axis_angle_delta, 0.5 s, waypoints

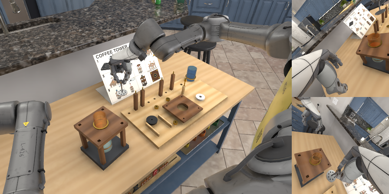R 642 -48 340, 0 0 -100, 93 37 0, 1, tips 17 38 134, 17 62 135, 7 48 68, -11 46 60. L 726 287 262, 0 0 -100, -77 63 0, 60, tips 12 -13 134, 26 -89 135, 7 -89 135, -11 -44 71. Base. Camera 186 463 836, 42 -64 -65, -83 -56 2

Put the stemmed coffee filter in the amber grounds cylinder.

right position: 1.8 11.3 0.9; rotation: 0.01 -0.02 1.00 14.5; gripper: 0.0; thumb: 0.1 1.1 -0.3; index: 0.1 -1.1 -0.4; middle: 0.0 0.0 0.0; ring: 0.0 -0.1 0.0
left position: 0.0 0.0 0.0; rotation: -0.58 0.07 0.81 0.1; gripper: 6.0; thumb: 0.0 0.1 0.0; index: 0.0 -0.1 0.0; middle: 0.0 0.0 0.0; ring: 0.0 0.0 0.0
base: 0.0 0.0 0.0
